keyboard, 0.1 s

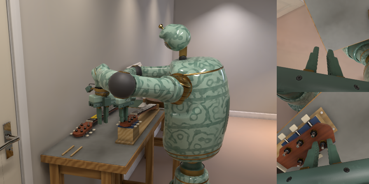R -73 481 1492, 0 100 1, -65 1 -76, 20. L -154 414 1255, -1 100 0, 78 1 62, 20. Base. Camera 606, 0 22 98, 100 -1 0

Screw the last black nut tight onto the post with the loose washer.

R> r1 q11
